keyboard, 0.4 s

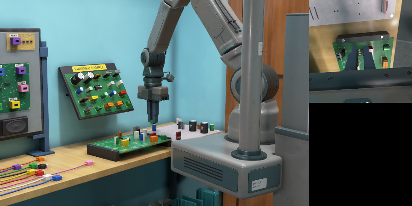R -4 327 1734, 1 100 0, 75 0 -67, 11. Base. Camera 407, 0 15 99, 100 0 0

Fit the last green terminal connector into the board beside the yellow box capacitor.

> a30 s84 x11
